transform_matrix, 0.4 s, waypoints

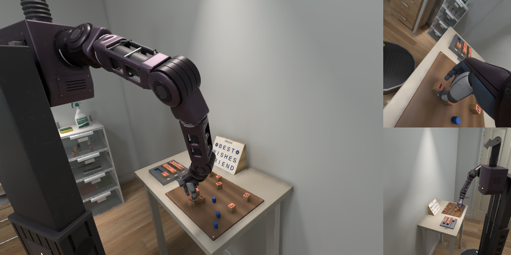R 159 -366 43, -1 0 -100, 58 81 0, 17, tips 13 19 104, 13 60 105, 5 36 62, -8 34 56, -18 33 50. Base. Camera -355 -658 491, 85 42 -30, 41 -91 -11
matrix: -0.812 0.583 -0.005 0.159 0.583 0.812 -0.002 -0.366 0.003 -0.005 -1.000 0.043; gripper: 0.017; thumb: 0.013 0.019 0.104; index: 0.013 0.060 0.105; middle: 0.005 0.036 0.062; ring: -0.008 0.034 0.056; little: -0.018 0.033 0.050
base: 0.000 0.000 0.000

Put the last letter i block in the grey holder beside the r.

matrix: -0.811 0.585 -0.005 0.160 0.585 0.811 -0.002 -0.366 0.003 -0.004 -1.000 0.037; thumb: 0.013 0.020 0.104; index: 0.013 0.059 0.105; ring: -0.009 0.034 0.056; little: -0.017 0.033 0.049
